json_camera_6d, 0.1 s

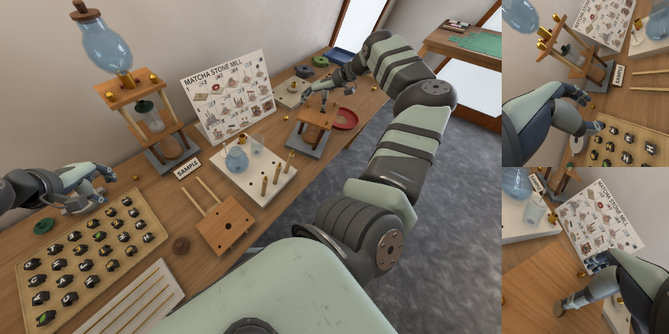R 249 -251 675, -4 58 81, -88 -41 25, 73, tips 12 -3 105, 17 83 106, 3 80 106, -11 81 102. L -349 53 404, 1 54 84, 15 83 -54, 40, tips 13 -13 104, 20 -66 105, 5 -66 105, -9 -34 56. Base. Head -32 57. Camera 629, 0 -54 -84
{"right": {"position": [0.249, -0.251, 0.675], "rotation": [-0.479, 0.702, -0.526, -0.876, -0.414, 0.246], "gripper": 0.073, "thumb": [0.012, -0.003, 0.105], "index": [0.017, 0.083, 0.106], "middle": [0.003, 0.080, 0.106], "ring": [-0.011, 0.081, 0.102]}, "left": {"position": [-0.349, 0.053, 0.404], "rotation": [0.989, -0.130, 0.077, 0.151, 0.831, -0.535], "gripper": 0.040, "thumb": [0.013, -0.013, 0.104], "index": [0.020, -0.066, 0.105], "middle": [0.005, -0.066, 0.105], "ring": [-0.009, -0.034, 0.056]}, "base": [0.000, 0.000, 0.000], "head": [-0.551, 0.999]}

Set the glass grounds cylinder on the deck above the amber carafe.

{"right": {"position": [0.228, -0.254, 0.654], "rotation": [-0.510, 0.689, -0.514, -0.859, -0.435, 0.269], "gripper": 0.077, "thumb": [0.012, -0.006, 0.105], "index": [0.017, 0.086, 0.105], "middle": [0.003, 0.085, 0.105], "ring": [-0.011, 0.086, 0.102]}, "left": {"position": [-0.349, 0.053, 0.404], "rotation": [0.989, -0.131, 0.076, 0.151, 0.832, -0.534], "gripper": 0.040, "thumb": [0.013, -0.014, 0.104], "index": [0.020, -0.066, 0.105], "middle": [0.005, -0.066, 0.105], "ring": [-0.008, -0.034, 0.056]}, "base": [0.000, 0.000, 0.000], "head": [-0.548, 1.000]}
